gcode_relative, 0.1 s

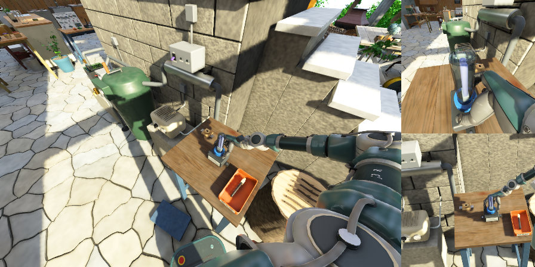R 485 -263 82, 0 58 -81, 100 0 0, 74, tips 15 2 124, 24 91 126, 6 91 126, -10 41 64, -22 39 58. Base. Camera 127 -31 689, 63 -21 -75, -32 -95 0

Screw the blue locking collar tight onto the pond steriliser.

G91 G1 X0.3 Y0.4 Z0.0 A-0.4 B0.2 C4.8 S73.4
